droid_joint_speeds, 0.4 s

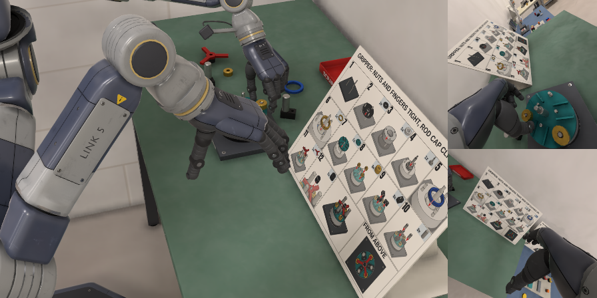R joints 90 71 -50 118 77 -99 15, 375 -380 327, 0 0 -100, 100 0 0, 96, tips 15 -12 123, 21 106 124, 4 106 125, -13 107 122, -28 104 102. L joints 29 63 -78 62 91 -58 -51, 577 66 86, 1 -5 -100, -31 95 -5, 35, tips 15 -10 124, 15 -76 125, 6 -43 74, -10 -40 64, -21 -39 59. Torso joints 657. Base. Camera 199 -974 865, 20 74 -64, 96 -28 -2

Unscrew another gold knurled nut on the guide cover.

[0.00, 0.00, -0.01, 0.00, -0.01, 0.00, 0.00, 0.00, 0.000, 0.000, 0.000, 0.000, 0.000, 0.000, 0.000, 0.000, 0.000, 0.000, 0.000, 0.000, 0.000, 0.000, 0.000, -0.23, 0.04, 0.02, -0.16, 0.12, -0.03, -0.17, 0.71, -0.003, -0.024, 0.001, 0.000, 0.000, 0.000, 0.000, 0.000, 0.000, 0.000, 0.000, 0.003, 0.000, 0.000, 0.000, 0.001, 0.000, 0.000, 0.000]
